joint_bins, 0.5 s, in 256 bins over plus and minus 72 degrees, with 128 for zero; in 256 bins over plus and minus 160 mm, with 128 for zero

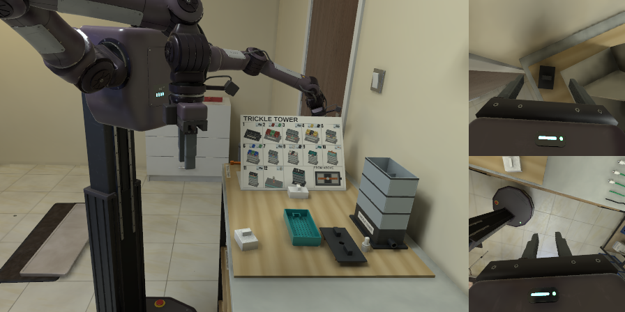R joints 149 56 -133 126 -81 30 100, 383 -257 337, -1 -1 -100, 77 -64 0, 34. L joints 86 76 -118 42 -41 31 75, 463 732 123, 40 1 -92, 4 -100 0, 94. Torso joints 853. Base. Camera 765 -803 584, -42 84 -34, 88 46 5

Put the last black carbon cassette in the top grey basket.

128 128 128 128 128 128 128 79 118 125 130 124 137 131 133 217 128 128 128 128
